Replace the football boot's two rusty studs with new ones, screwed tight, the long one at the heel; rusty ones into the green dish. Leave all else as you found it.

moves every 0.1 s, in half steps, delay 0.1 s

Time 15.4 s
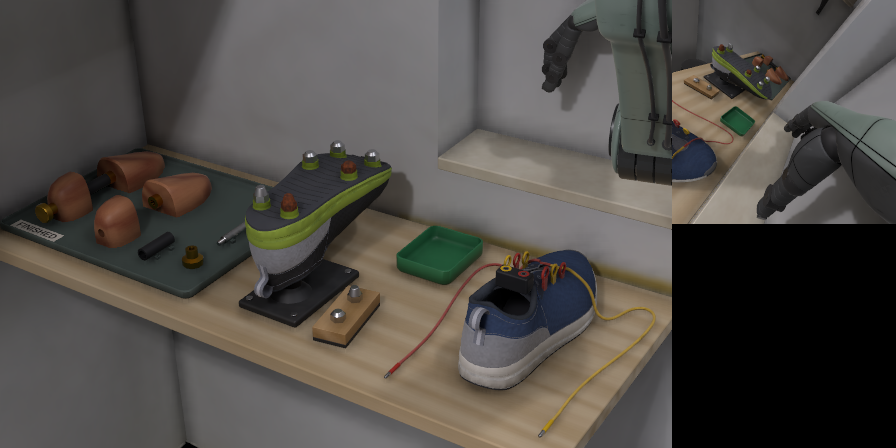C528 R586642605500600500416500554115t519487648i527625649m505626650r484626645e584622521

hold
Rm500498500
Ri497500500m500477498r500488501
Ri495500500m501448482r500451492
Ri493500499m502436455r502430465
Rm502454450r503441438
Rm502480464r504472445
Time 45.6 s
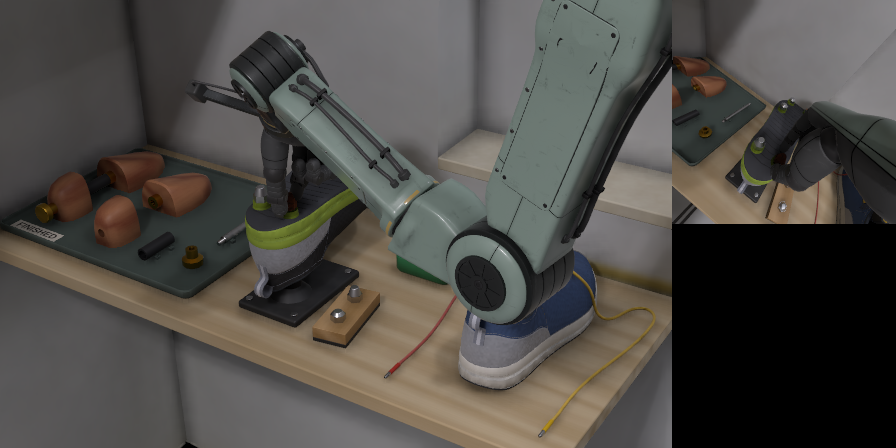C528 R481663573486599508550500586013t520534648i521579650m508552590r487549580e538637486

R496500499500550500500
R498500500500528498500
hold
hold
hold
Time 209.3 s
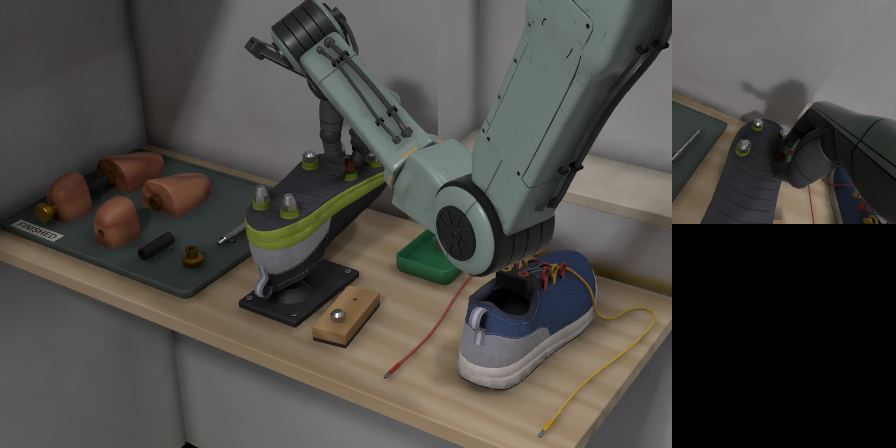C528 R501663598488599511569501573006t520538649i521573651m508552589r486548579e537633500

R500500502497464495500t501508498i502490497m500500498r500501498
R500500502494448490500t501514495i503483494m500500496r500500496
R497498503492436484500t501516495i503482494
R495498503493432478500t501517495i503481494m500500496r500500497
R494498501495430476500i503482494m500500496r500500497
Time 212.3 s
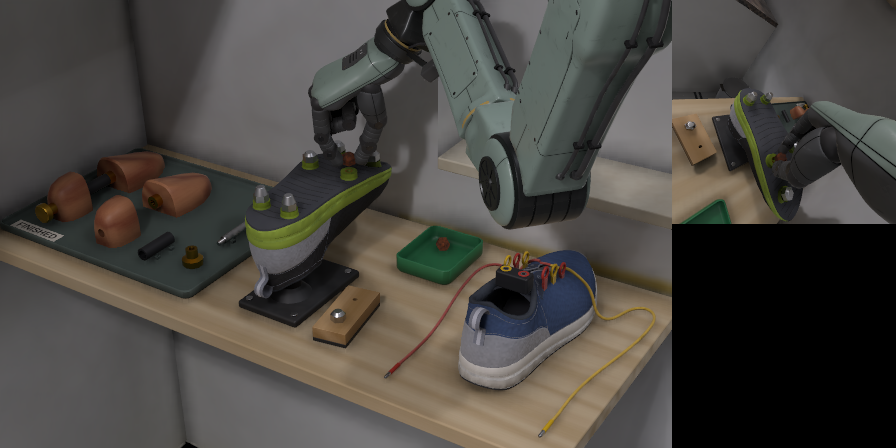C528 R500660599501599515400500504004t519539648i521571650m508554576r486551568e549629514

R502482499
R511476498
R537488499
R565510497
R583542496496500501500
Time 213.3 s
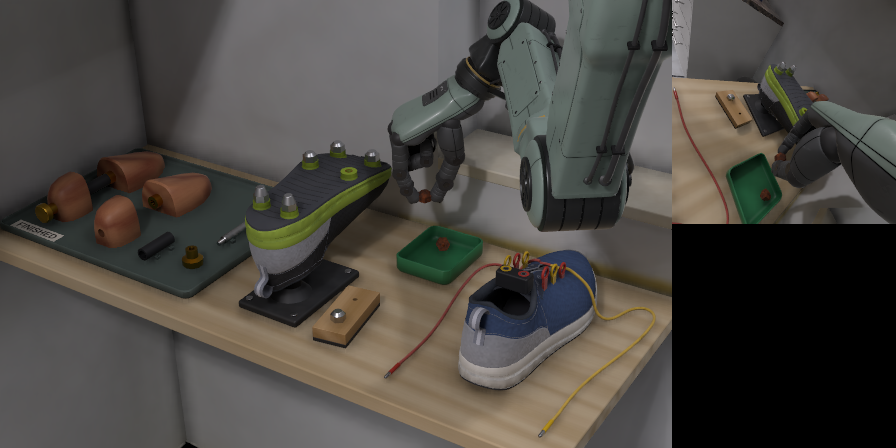C528 R528678597499600504400499504004t520539648i521571650m508554576r486552567e559630513

R518558500494500499500
R506534499498500500500
R500516498
R500504500
hold
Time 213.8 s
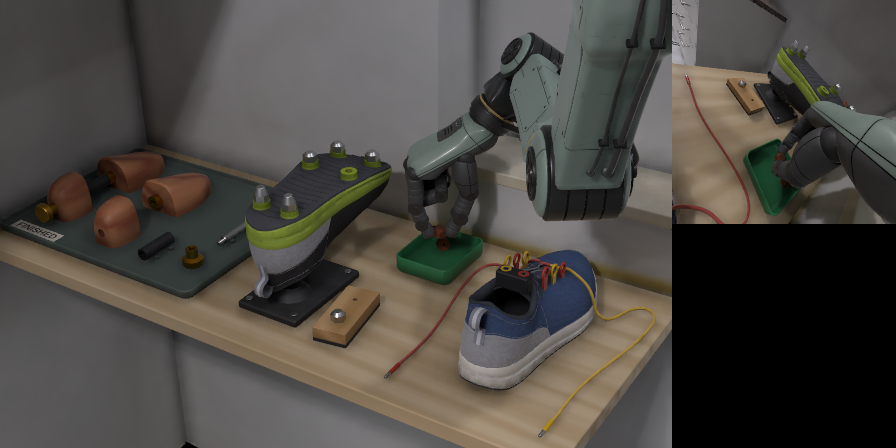C528 R532689597499600499400499504004t520539648i521571650m508554576r486552567e561629516

hold
hold
R501508506500490500500
R503518513500482500500
R504530517500478500500
R504542515500478500500
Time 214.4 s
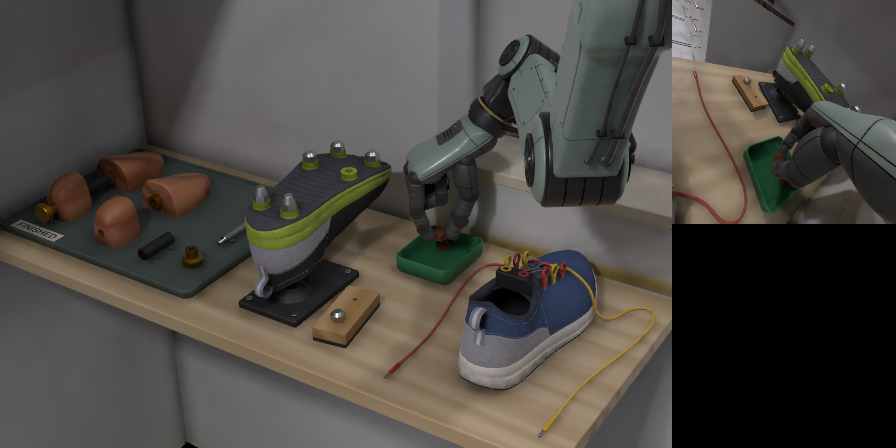C528 R532692599499600500400499495004t520539648i521571650m508554576r486552567e561627519

R504538509500486500500
R501526502
R500516500
R500510500
R500504500
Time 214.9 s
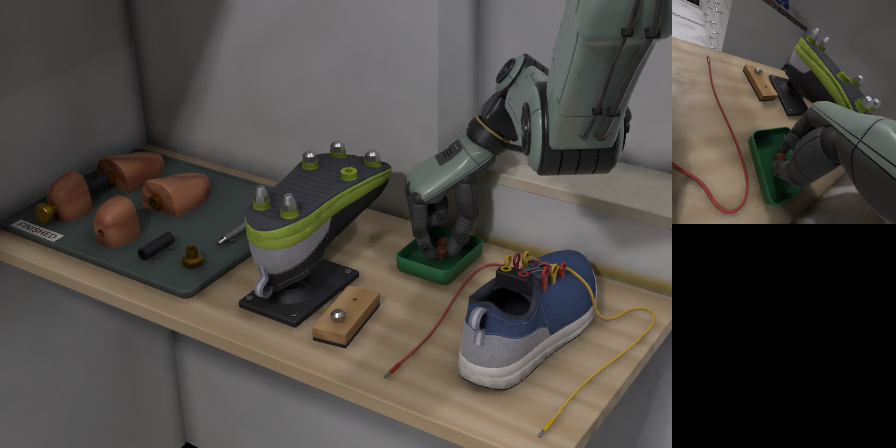C528 R533700601499600499401499486004t520539648i521571650m508554576r486552567e561621527

hold
hold
hold
Rt501509498i501491498
R500500500500498500500t499500500i500499500
Rt500499500i500501500
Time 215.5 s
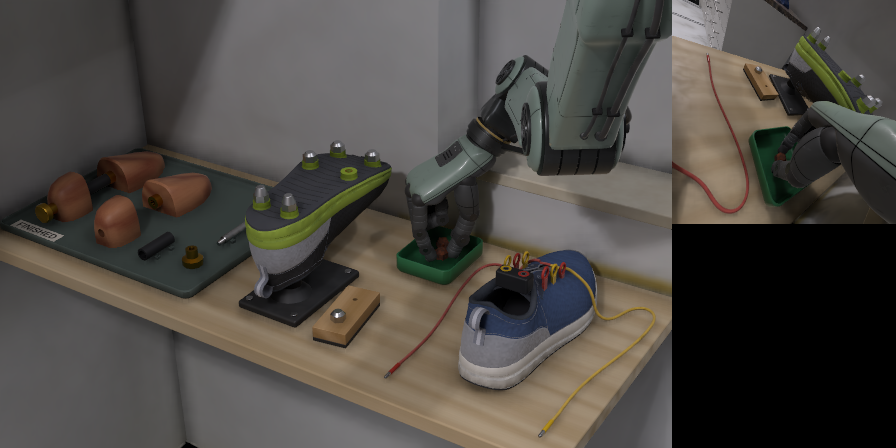C528 R533701601499600499401499486005t520539648i521571651m508554576r486552567e561621527

R500498500
R500490500t501500499i500501499
R500478498500502500500t501499500
R500462500t500495500i499505500m500500501r500500501
R500454500t500494500i499507500m500500502r500498506
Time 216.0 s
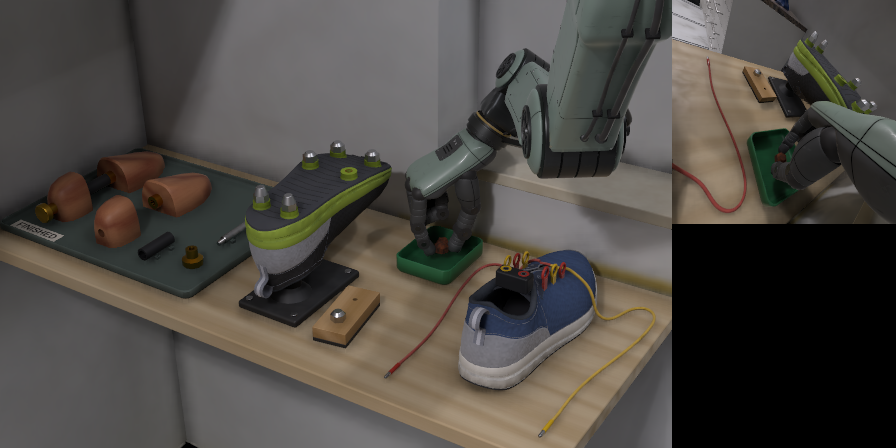C528 R533697601499600499401499486008t520537648i521573650m508554576r486552567e561622527

R500460500t499496500i499505500m500499508r500497508
R500474500t499500500m500499506r500497508
R500486500m500497506r500499506
Rm500498505r500500504
Rt500501500r500500503
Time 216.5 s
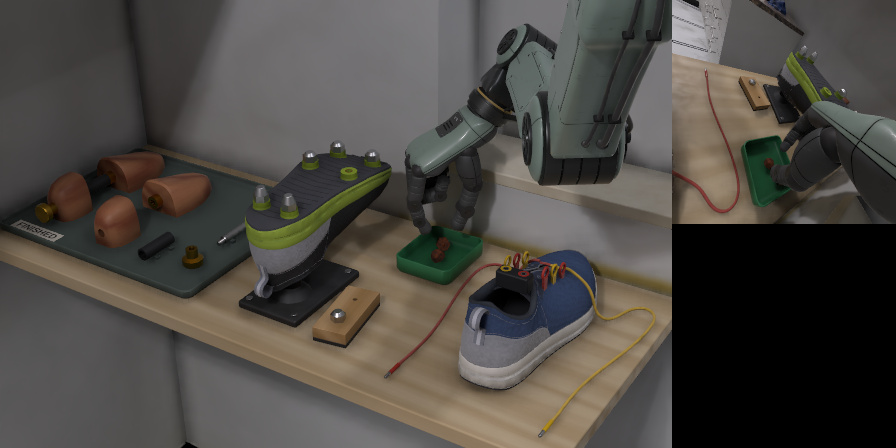C528 R533689601499600499401499486013t519533648i520579650m509551584r486548577e561623525

hold
Rm499501502
Rt500495501i499506501
Rt500481503i499521503
Rt500465502i499532501m500501501
Rt500461498i500534497m500501501
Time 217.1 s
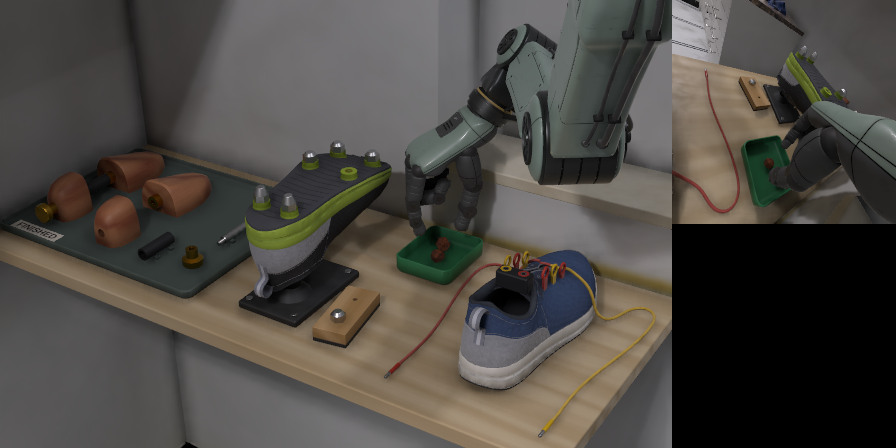C528 R533689601499600499401499486032t519522651i519594653m508551588r486548579e561623525

Rt500472496i500525496
hold
hold
hold
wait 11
R498494500500502498500t500502501i500492502
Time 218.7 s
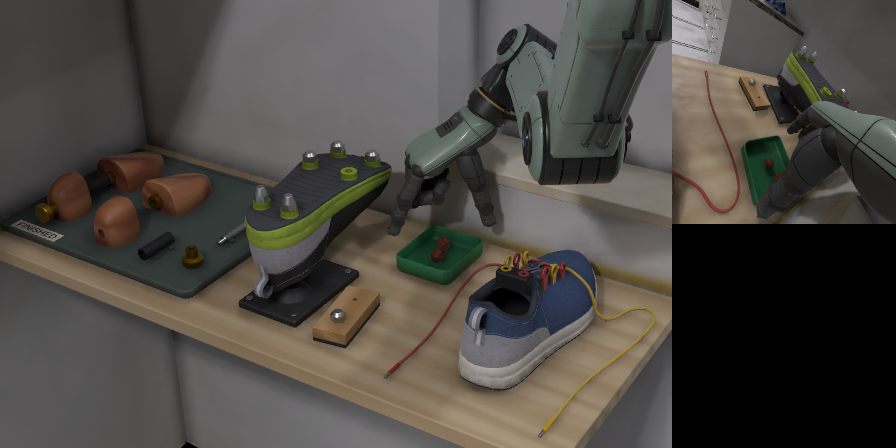C528 R533689601499600499401499486082t519487648i519624648m508552589r486548579e561623525

R499488498500504498500t500505501i500489501
R497478495500508500500t500509501i500487501
R494470492500514502500t500511501i500489500
R491464487500518500500t500509500i500490500
R486462480500522500500t500507499i500490496
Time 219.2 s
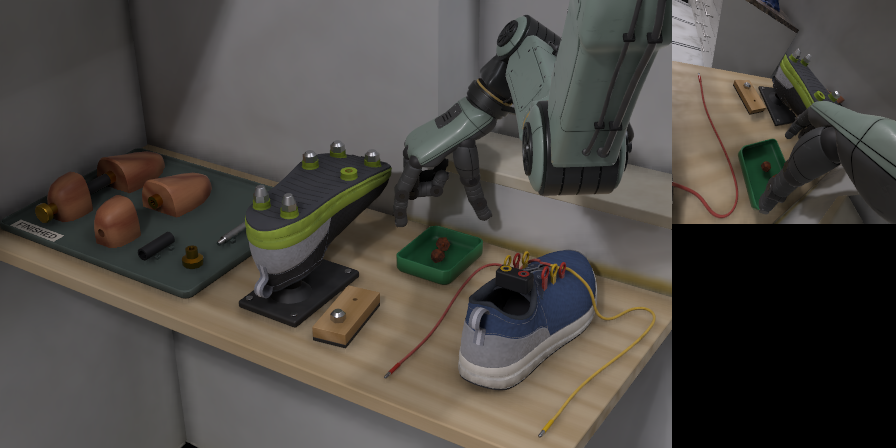C528 R532685600500600500400500493066t519496650i519610650m508552589r486548579e561625522

R479466474500526500500t500505499i500490491
R476470472500528500500t500507500i501490486
R477474470498530500500t500508500i502491485
R475478467498532500500t501509495i503491490
R473480467500532500500t501510488i502491495
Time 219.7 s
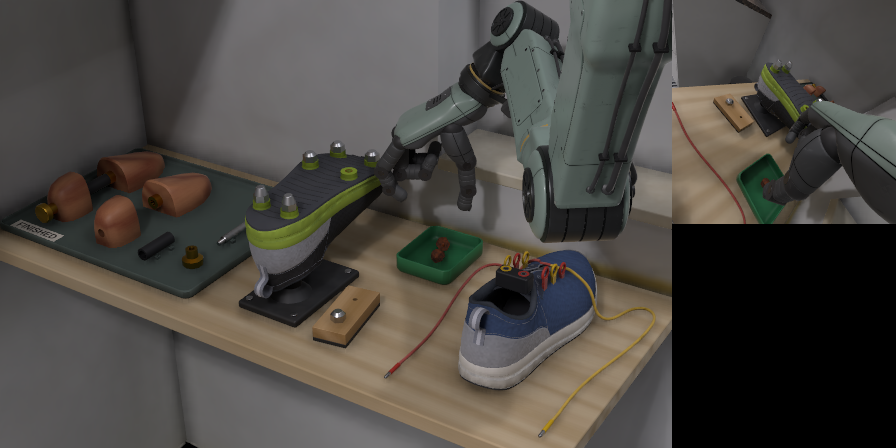C528 R527676593500600500402500518045t519507649i521592635m508552589r486548579e559633508

R473482467500534500500t501510483i501491499
R472486464500536502500t502510485i501495500
R472488462500536500500t501510491i500497500
R472492462500536500500t501510496
R472494464500538500500t500507499
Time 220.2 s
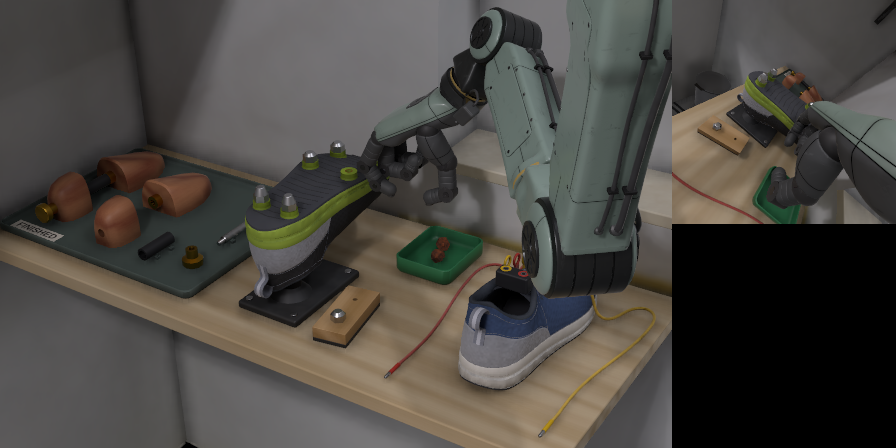C528 R519671584500600499413500549023t522524630i523581631m508552589r486548579e557638492

R470498462500538500500t500497502i501497499m500500499
R470502462500536500500t500498500i500499500m500500501
R472506462500536500500t501502499m500500501
R472508464500536500500t501503498i500499500m500501500
R472514464500536500500t501506498i501495498m500500497r500501497
